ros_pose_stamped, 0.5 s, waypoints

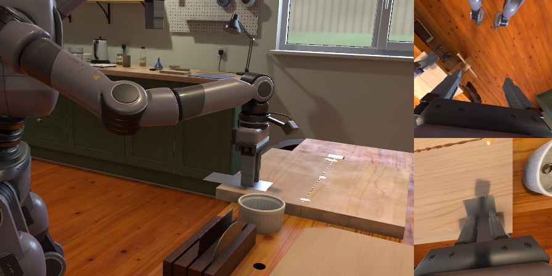R 547 -395 38, 0 -1 -100, -69 -73 1, 29. L 403 -12 375, 0 0 -100, 0 100 0, 94. Camera 148 -1215 352, 32 92 -24, 94 -32 4
right_pose: {position: {x: 0.5473, y: -0.3954, z: 0.0384}, orientation: {x: 0.929, y: -0.369, z: 0.001, w: 0.004}}
right_gripper: {position: 0.0289}
left_pose: {position: {x: 0.4029, y: -0.0121, z: 0.3751}, orientation: {x: -0.001, y: 1.000, z: 0.000, w: 0.001}}
left_gripper: {position: 0.0940}

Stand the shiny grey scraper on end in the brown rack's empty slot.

right_pose: {position: {x: 0.5267, y: -0.3896, z: 0.0617}, orientation: {x: 0.920, y: -0.388, z: 0.037, w: -0.046}}
right_gripper: {position: 0.0291}
left_pose: {position: {x: 0.4036, y: -0.0123, z: 0.3749}, orientation: {x: -0.001, y: 1.000, z: 0.000, w: 0.000}}
